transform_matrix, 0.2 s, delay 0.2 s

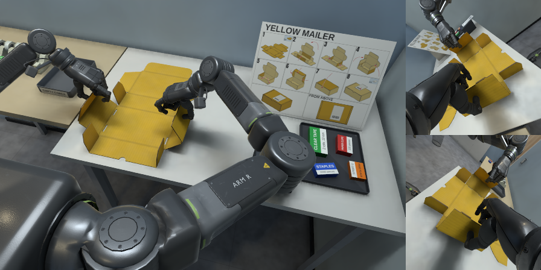R 505 -136 90, 1 7 -100, 0 100 7, 29, tips 16 16 107, 16 76 108, 6 44 74, -10 41 67, -21 39 60. L 506 128 90, 0 -8 -100, 0 100 -8, 29, tips 16 -16 107, 17 -76 108, 6 -43 74, -10 -41 66, -21 -39 60. Base. Camera -53 -335 712, 63 12 -77, 22 -97 3
right matrix: -1.000 0.002 0.005 0.505 0.002 0.997 0.075 -0.136 -0.005 0.075 -0.997 0.090; gripper: 0.029; thumb: 0.016 0.016 0.107; index: 0.016 0.076 0.108; middle: 0.006 0.044 0.074; ring: -0.010 0.041 0.067; little: -0.021 0.039 0.060
left matrix: -1.000 0.003 0.001 0.506 0.003 0.997 -0.077 0.128 -0.002 -0.077 -0.997 0.090; gripper: 0.029; thumb: 0.016 -0.016 0.107; index: 0.017 -0.076 0.108; middle: 0.006 -0.043 0.074; ring: -0.010 -0.041 0.066; little: -0.021 -0.039 0.060
base: 0.000 0.000 0.000

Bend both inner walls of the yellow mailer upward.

right matrix: -1.000 0.005 0.002 0.505 0.005 0.997 0.079 -0.102 -0.002 0.079 -0.997 0.095; gripper: 0.026; thumb: 0.017 0.019 0.106; index: 0.016 0.076 0.107; middle: 0.006 0.044 0.073; ring: -0.010 0.041 0.066
left matrix: -1.000 0.001 -0.001 0.505 0.001 0.997 -0.081 0.095 0.001 -0.081 -0.997 0.095; gripper: 0.026; thumb: 0.016 -0.018 0.106; middle: 0.006 -0.044 0.075; ring: -0.011 -0.040 0.066
